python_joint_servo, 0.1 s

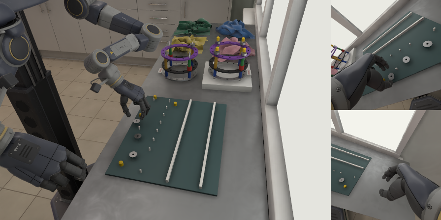R joints 92 58 -43 98 80 -99 1, 381 -451 231, 3 34 -94, 100 -9 0, 32, tips 15 23 125, 24 70 126, 7 70 125, -10 40 66, -21 39 60. L joints 2 62 -96 107 25 -104 105, 363 -50 56, 0 0 -100, -100 -8 0, 37, tips 15 -21 125, 24 -73 126, 6 -72 125, -10 -40 66, -21 -39 59. Torso joints 664. Base. Camera 675 -721 641, -22 76 -62, 97 24 -4
right.servo_j([1.605, 1.010, -0.757, 1.710, 1.393, -1.729, 0.023])
right.gripper.move(0.032)
right.move_thumb(0.015, 0.023, 0.125)
right.move_index(0.024, 0.070, 0.126)
right.move_middle(0.007, 0.070, 0.125)
right.move_ring(-0.010, 0.040, 0.066)
right.move_little(-0.021, 0.039, 0.060)
left.servo_j([0.042, 1.074, -1.679, 1.871, 0.442, -1.821, 1.830])
left.gripper.move(0.037)
left.move_thumb(0.015, -0.021, 0.125)
left.move_index(0.024, -0.073, 0.126)
left.move_middle(0.006, -0.072, 0.125)
left.move_ring(-0.010, -0.040, 0.066)
left.move_little(-0.021, -0.039, 0.059)
torso.move(0.664)
base.move(0.000, 0.000, 0.000)

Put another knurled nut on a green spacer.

right.move_index(0.024, 0.071, 0.126)
right.move_ring(-0.010, 0.040, 0.065)
left.servo_j([0.059, 1.049, -1.713, 1.856, 0.410, -1.788, 1.836])
left.move_thumb(0.015, -0.020, 0.125)
left.move_index(0.024, -0.072, 0.126)
left.move_ring(-0.010, -0.041, 0.065)
